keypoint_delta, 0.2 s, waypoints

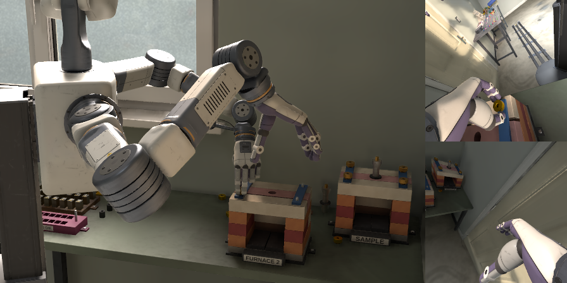R 143 405 1204, 0 100 0, 96 0 27, 96, tips 15 -12 123, 21 106 124, 4 106 125, -13 107 122, -28 104 102. L 85 688 1743, 0 100 1, -3 -1 100, 29, tips 16 -25 124, 24 -68 125, 7 -69 126, -10 -40 65, -22 -39 58. Base. Camera 896, 0 30 95, 100 0 0

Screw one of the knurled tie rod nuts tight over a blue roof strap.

R500500499t500500500 L499500500474500489528499507t500499500i500500500m500501500r500500500l500500501 B500500500
